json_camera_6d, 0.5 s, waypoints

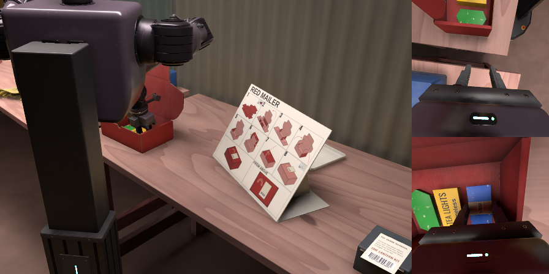R -235 6 1552, 11 82 56, 76 30 -58, 50. L -495 -183 1642, 22 94 24, -66 33 -68, 44. Base. Camera 724, 1 -89 -45
{"right": {"position": [-0.235, 0.006, 1.552], "rotation": [0.645, -0.484, 0.592, 0.757, 0.296, -0.582], "gripper": 0.050}, "left": {"position": [-0.495, -0.183, 1.642], "rotation": [0.720, 0.006, -0.693, -0.657, 0.328, -0.679], "gripper": 0.044}, "base": [0.000, 0.000, 0.000]}

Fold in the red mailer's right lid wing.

{"right": {"position": [-0.242, -0.053, 1.524], "rotation": [0.642, -0.501, 0.580, 0.757, 0.295, -0.583], "gripper": 0.065}, "left": {"position": [-0.414, -0.133, 1.601], "rotation": [0.754, 0.261, -0.603, -0.656, 0.336, -0.676], "gripper": 0.044}, "base": [0.000, 0.000, 0.000]}
